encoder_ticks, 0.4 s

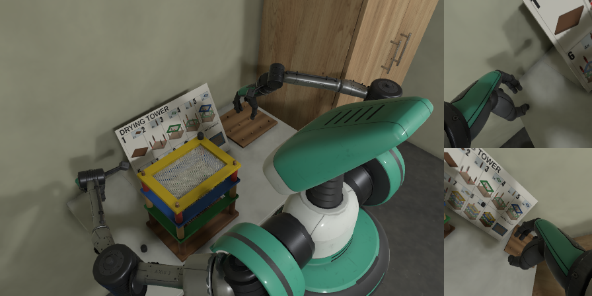R joints 94 74 -86 111 71 -66 40, 509 -303 265, -4 1 -100, 100 2 -4, 46, tips 15 16 125, 24 77 125, 6 77 125, -10 41 66, -22 39 60. L joints 71 38 -72 63 65 -49 15, 668 239 126, -1 -2 -100, -98 20 0, 36, tips 15 -21 124, 24 -72 125, 7 -73 125, -10 -40 66, -21 -39 59. Torso joints 313. Base. Camera -162 498 1139, 49 -50 -71, -70 -71 2
3115,2895,1067,3315,2851,1299,2501,46,15,16,125,24,77,125,6,77,125,-10,41,66,-22,39,60,2859,2483,1227,2770,2788,1485,2218,36,15,-21,124,24,-72,125,7,-73,125,-10,-40,66,-21,-39,59,313,0,0,2048

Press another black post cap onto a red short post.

3115,2895,1067,3315,2852,1299,2501,46,15,16,124,24,77,125,6,77,125,-10,41,66,-22,39,59,2819,2410,1240,2575,2804,1577,2121,35,15,-21,124,24,-73,125,7,-73,125,-10,-40,66,-21,-39,59,313,0,0,2048
